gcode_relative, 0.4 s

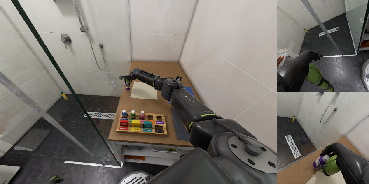R 737 -254 904, 11 6 -99, 99 -3 11, 27, tips 15 27 124, 21 68 125, 4 70 125, -12 65 122, -27 67 109. L 281 321 724, -17 0 -98, -98 0 17, 96, tips 15 12 123, 21 -106 124, 4 -106 125, -13 -107 122, -28 -104 102. Base. Head -27 42. Camera 97 -37 1421, 66 -34 -67, -45 -89 0

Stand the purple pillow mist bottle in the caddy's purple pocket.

T1 G91 G1 X-35.2 Y-11.7 Z29.6 A0.0 B0.0 C0.0 S11.9
T1 M100 (thumb) 0.8 2.4 -0.2
T1 M100 (index) -0.2 -1.7 -0.3
T2 G91 G1 X0.0 Y0.3 Z-0.1
